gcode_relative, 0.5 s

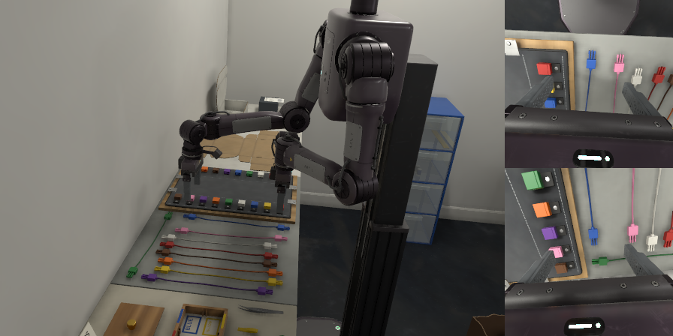R 519 -114 111, 0 0 -100, 14 99 0, 110. L 216 -71 111, 0 0 -100, 14 99 0, 110. Base. Camera 333 1305 852, -1 -91 -42, -100 -2 6

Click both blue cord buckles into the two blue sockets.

T1 G91 G1 X-1.0 Y3.9 Z-27.8 A-0.3 B-0.2 C0.4 S60.2
T2 G91 G1 X-0.9 Y2.3 Z-27.7 A0.0 B0.0 C0.0 S70.0
